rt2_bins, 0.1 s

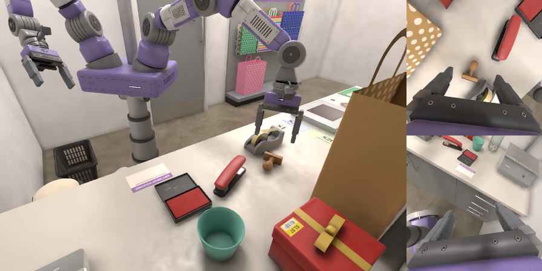R 380 -60 1134, 41 61 -68, 91 -18 38, 94. L 374 654 1028, 23 -4 -97, -24 -97 -2, 94. Camera 951 550 1366, -83 -17 -54, -20 98 1

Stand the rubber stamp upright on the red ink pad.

0 128 128 128 128 128 128 0 127 129 127 127 131 123 0
